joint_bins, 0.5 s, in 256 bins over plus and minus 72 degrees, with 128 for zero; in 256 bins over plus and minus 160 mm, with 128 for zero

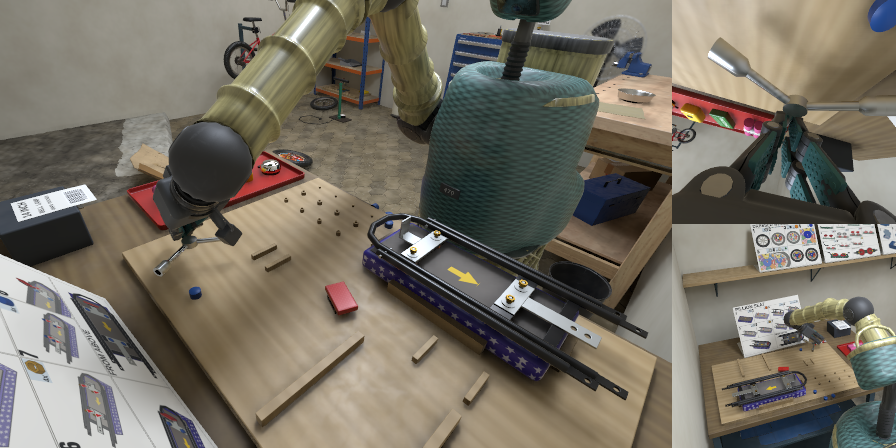R joints 137 -13 17 73 -46 -82 122, 862 -95 85, 6 -71 -71, 100 8 0, 7. Torso joints 403. Camera 978 428 415, -55 -62 -56, -77 64 5

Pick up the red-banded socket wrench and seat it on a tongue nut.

136 136 140 125 138 121 112 1 128
